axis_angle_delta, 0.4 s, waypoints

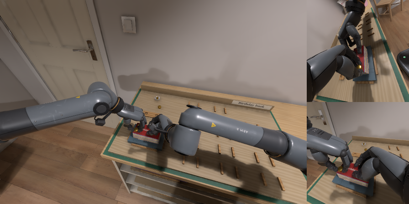R 457 25 93, 14 60 -79, 97 -23 0, 14, tips 17 32 124, 25 62 124, 6 62 125, -13 40 66. L 462 89 88, 0 1 -100, -17 99 1, 12, tips 17 -31 124, 25 -60 125, 6 -59 124, -13 -40 62. Base. Camera 132 3 558, 73 2 -68, 3 -100 0

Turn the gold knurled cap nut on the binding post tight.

right position: 0.0 0.0 -0.3; rotation: -0.12 0.99 -0.01 0.4; gripper: 1.5; thumb: 0.0 0.0 0.0; index: 0.0 0.0 0.0; middle: 0.0 0.2 0.1; ring: 0.0 0.0 0.1
left position: 0.1 -0.1 0.0; rotation: -0.01 0.00 -1.00 46.7; gripper: 0.0; thumb: 0.1 -1.3 -0.4; index: -0.1 0.7 -0.2; middle: 0.0 0.6 -0.3; ring: 0.0 -0.1 -0.5
